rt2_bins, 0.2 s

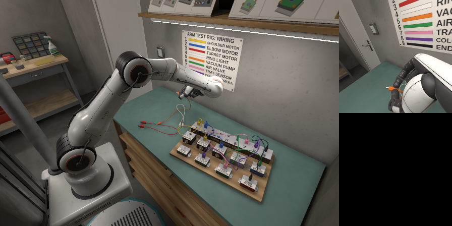R 663 231 184, -49 59 -64, 76 65 1, 0, tips 24 53 155, 26 78 157, 9 64 88, -14 61 80, -31 59 72. Base. Camera 162 -526 731, 39 70 -60, 85 -53 -7

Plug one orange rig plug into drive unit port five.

0 153 110 161 128 129 82 255 129 128 127 129 127 127 128 128 128 128 128 128 128 128 128 128 128 128
